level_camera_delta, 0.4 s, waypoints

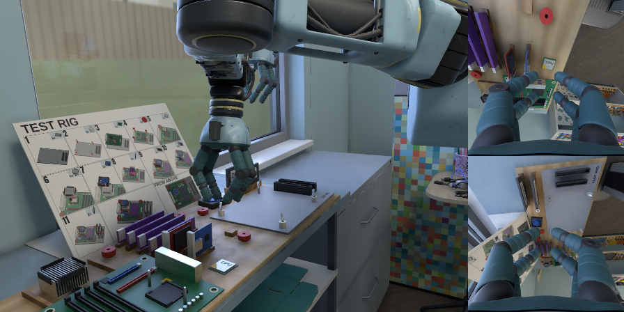R 46 68 1003, -16 96 -23, 78 -1 -62, 15, tips 19 -16 130, 19 15 130, -19 15 130, -19 -15 130. L -31 208 635, -10 97 -22, 91 0 -42, 23, tips 18 20 131, 19 -19 131, -19 -19 131, -19 19 131. Base. Camera 342, -1 22 98, 100 5 0

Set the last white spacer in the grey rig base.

R426531453491469507508t500497501i500504502m500505502r500496502 L500500500500500500501t500500500i500501500m500500500r500500500 B500500500
